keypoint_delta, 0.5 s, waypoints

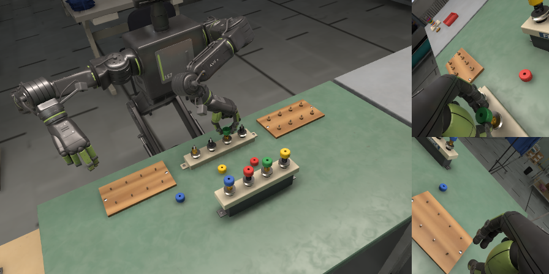R -392 596 595, -1 100 1, 67 1 -74, 25, tips 15 27 125, 23 66 125, 6 67 125, -10 41 66, -21 38 59. L 2 662 761, 1 100 1, -97 1 -25, 19, tips 15 -28 124, 24 -63 126, 7 -63 125, -10 -40 64, -21 -39 57. Base. Camera 743, -7 67 74, 100 10 0

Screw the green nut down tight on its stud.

R501500500499500500499500500t500500500i500500500m500501500r500500500l500500500 L500500502520500524476500468t501483495i498511496m499510497r500500496l500499496 B500500500
